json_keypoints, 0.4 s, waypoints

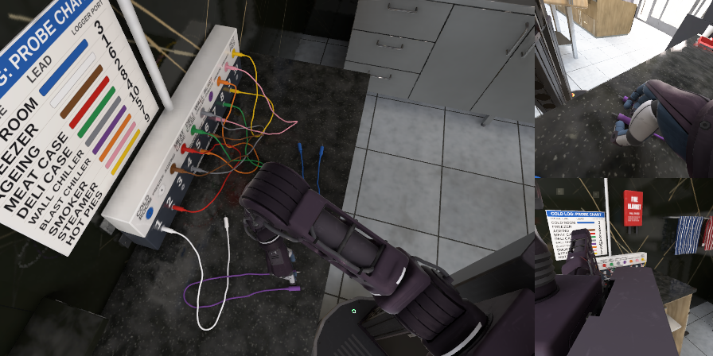R 139 -394 25, -35 19 -92, 59 81 -5, 15, tips 14 19 91, 14 57 91, 5 36 62, -8 34 56, -18 33 50. Base. Camera 318 -253 903, -30 -40 -87, -77 64 -3
{"arm": {"points": [180.1, -416.8, 135.4, 128.4, -407.8, 26.1, 148.7, -379.9, 24.2], "thumb": [13.7, 19.4, 90.5], "index": [14.3, 56.7, 91.4], "middle": [5.2, 36.4, 62.1], "ring": [-8.4, 33.8, 55.6], "little": [-17.8, 33.0, 49.9]}, "base": [0.0, 0.0, 0.000]}

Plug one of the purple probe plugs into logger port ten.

{"arm": {"points": [193.8, -430.3, 130.0, 143.0, -413.1, 21.5, 162.4, -386.8, 21.4], "thumb": [14.7, 21.2, 90.3], "index": [14.5, 57.0, 91.1], "middle": [5.2, 36.4, 63.1], "ring": [-8.4, 33.8, 56.3], "little": [-17.8, 33.0, 50.7]}}
